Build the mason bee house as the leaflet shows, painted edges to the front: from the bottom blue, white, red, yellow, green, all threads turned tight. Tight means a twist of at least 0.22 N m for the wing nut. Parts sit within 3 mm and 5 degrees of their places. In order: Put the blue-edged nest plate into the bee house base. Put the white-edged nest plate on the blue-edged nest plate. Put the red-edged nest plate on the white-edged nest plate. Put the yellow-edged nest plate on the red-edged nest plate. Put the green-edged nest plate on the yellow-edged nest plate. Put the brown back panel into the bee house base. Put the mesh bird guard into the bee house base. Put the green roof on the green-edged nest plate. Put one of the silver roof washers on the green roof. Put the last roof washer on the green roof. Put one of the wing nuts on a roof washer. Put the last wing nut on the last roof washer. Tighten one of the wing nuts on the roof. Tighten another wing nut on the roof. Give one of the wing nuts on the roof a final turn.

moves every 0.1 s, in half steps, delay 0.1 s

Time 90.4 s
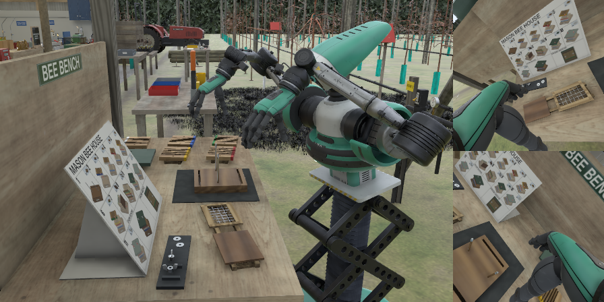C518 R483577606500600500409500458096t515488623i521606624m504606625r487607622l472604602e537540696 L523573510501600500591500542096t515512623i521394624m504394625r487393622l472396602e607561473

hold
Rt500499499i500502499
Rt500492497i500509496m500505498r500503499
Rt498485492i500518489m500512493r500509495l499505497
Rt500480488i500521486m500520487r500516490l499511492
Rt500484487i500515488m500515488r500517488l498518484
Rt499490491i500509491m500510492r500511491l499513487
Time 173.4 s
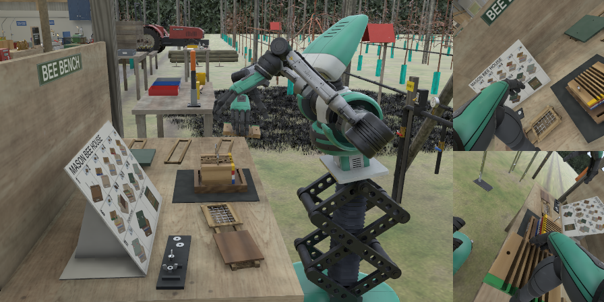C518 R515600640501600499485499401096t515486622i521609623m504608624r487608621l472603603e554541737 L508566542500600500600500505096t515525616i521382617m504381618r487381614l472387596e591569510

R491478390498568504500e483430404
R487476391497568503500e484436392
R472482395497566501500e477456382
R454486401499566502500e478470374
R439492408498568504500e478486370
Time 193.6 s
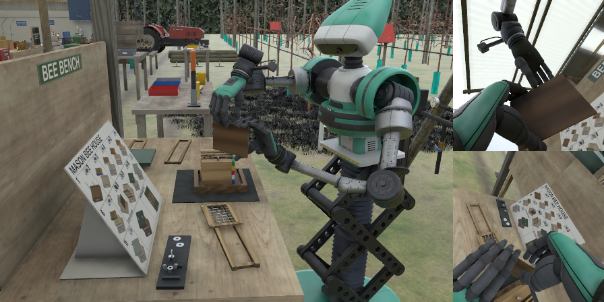C518 R500572555497600498432497427016t516532623i521563625m504564625r488565622l472567609e522555653 L507584548421500439500600500091t515509624i521402625m504405625r487403622l472396602e612613524

Ri500501501m500500501
Rt500502501i500496500m500495500r500495500l500495500
Ri500494500m500494500 Lt501484504m500502501
Rt500504501i500494500m500494500r500495500l500495500
Rt500505500i500495500m500494499r500495500l500495500
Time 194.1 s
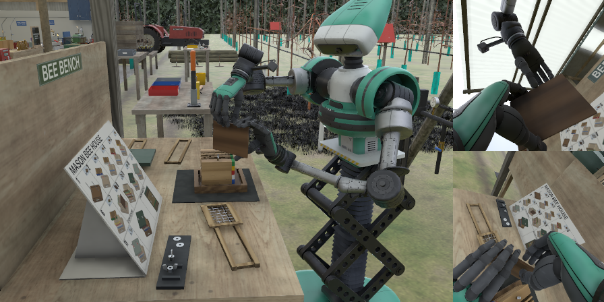C518 R500572555497600498432497427012t515532624i521560626m504560626r488561622l472563609e522555653 L507584548421500439500600500092t515510624i521402625m504405626r487403622l472396602e612613524

Rt500505500i500494500m500494500r500495500l500495500
Rt500506500i500494500m500494500r500495500l500495500 Lt500490500i500501499m500501499r500501500
Rt500505500i500494500m500495500r500494500l500495500 Lt499512497i500491498m500500499
Rt500505499l500495500 Lt499511497i500493498l500504502
Rt500506498i500495498m500497499 Lt500508498m500499500l500508504
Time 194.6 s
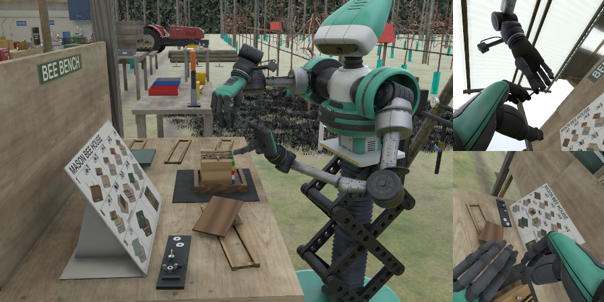C518 R500572555497600498432497427000t515540625i521552626m504551626r488553622l472555609e522555653 L507584548421500439500600500074t515497626i521409626m504408625r487405622l472396602e612613524

Rt501516494i499490496m500495498 Lt500500499
Rt502521492i499488495m501495497 Lt500499500i500502500m500501500l500505503
R497498523500504500500t501511496i499493497m501498498 L498480486506506492500i500501500m500499500
R490494568500510500500t501502500i499497499m500501500 L492440455518516476500t500505499i500495500m500494500r500495500l500497498
R485492605500516500500t500500499i499497499 L488420427525526464500t500511498i500489499m500487499r500489499l500492496
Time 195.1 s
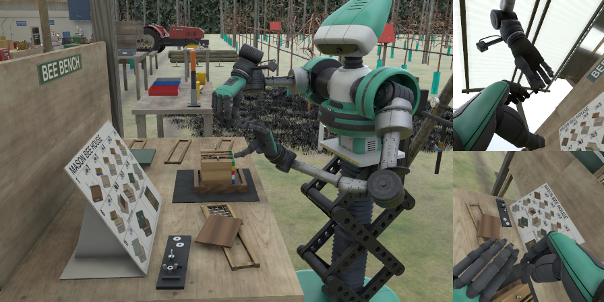C518 R500572558497600498431497428000t515544623i522552626m504550625r488551622l472553609e521556659 L506582546419506442505600503079t515501625i521408625m504407625r487405622l472405607e614611520

R482492618501520498500 L483434408525532458500t500513497i500486498m500486499r500489499l500491495e544408408
R482492618501520498500i500497499m500499500 L478460394523532457500i500490498r500491499l500493496e554384405
R480492616501518498500 L477478383522530456500r500495499e557372420
R483492613502518497500 L477488386519528459500t500501500e552374439
R486494603502516497500 L479490397515524461500l499496498
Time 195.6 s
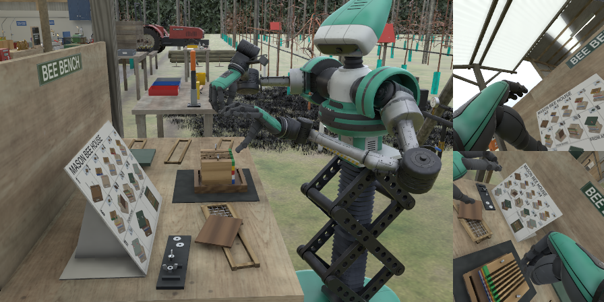C518 R495570589497600499419497441000t515542623i522551626m504549625r488551622l472553609e520559684 L500571519418549470546587517096t515514622i521393623m504392624r487391621l473397603e627581499

R486494593501514498500e516500573 L481492404513522464500
R486494583501514498500e518496568 L484498417510520467500
R488494574501512498500 L487510429509518469500
R488496567501510498500 L486518436508516471500
R488494574501512498500 L485532445506518469500
